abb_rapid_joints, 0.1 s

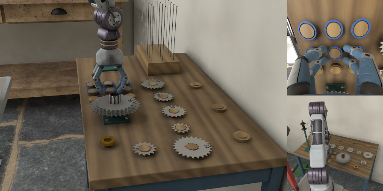R joints -24 36 120 1 24 25, 737 191 21, -1 0 -100, 100 -3 -1, 43, tips 19 -30 147, 18 29 147, -18 29 147, -18 -29 147. Torso joints 320. Base. Camera 599 -937 519, 20 88 -42, 98 -22 1
MoveAbsJ [-23.9,35.9,120.4,0.8,23.8,24.8], vmax, fine, tool0;
g_MoveTo 43.1;
Set_thumb [18.5,-29.7,146.7];
Set_index [18.4,29.3,146.7];
Set_middle [-18.4,29.2,146.8];
Set_ring [-18.4,-29.4,146.6];
Set_torso [320.1];
Set_base [0.0,0.0,0.0];

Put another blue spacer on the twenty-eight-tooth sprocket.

MoveAbsJ [-23.8,36.3,120.4,0.8,23.5,24.7], vmax, fine, tool0;
g_MoveTo 43.0;
Set_thumb [18.5,-29.8,146.8];
Set_index [18.4,29.3,146.9];
Set_middle [-18.4,29.2,147.0];
Set_ring [-18.4,-29.5,147.4];
Set_base [0.0,-0.2,0.0];
